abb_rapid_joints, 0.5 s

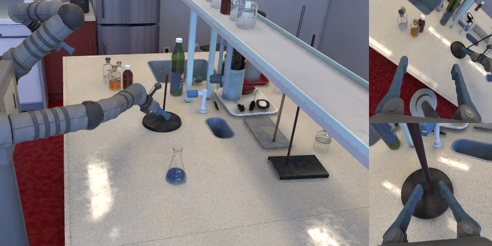R joints 86 -19 -102 42 -123 43 26, 704 298 62, 58 47 -67, 63 -78 0, 45. L joints 127 -9 65 142 38 124 -147, 263 505 318, 65 20 -73, 48 -85 20, 124. Camera 417 -1348 964, 20 85 -49, 98 -20 6
T_ROB_R: MoveAbsJ [85.6,-19.2,-101.7,41.7,-123.2,43.2,26.0], vmax, fine, tool0;
T_ROB_R: g_MoveTo 45.2;
T_ROB_L: MoveAbsJ [127.4,-9.0,65.1,141.8,37.8,124.3,-146.6], vmax, fine, tool0;
T_ROB_L: g_MoveTo 124.0;

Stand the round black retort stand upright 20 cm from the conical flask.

T_ROB_R: MoveAbsJ [85.6,-19.0,-101.6,41.7,-123.0,43.1,25.6], vmax, fine, tool0;
T_ROB_R: g_MoveTo 0.0;
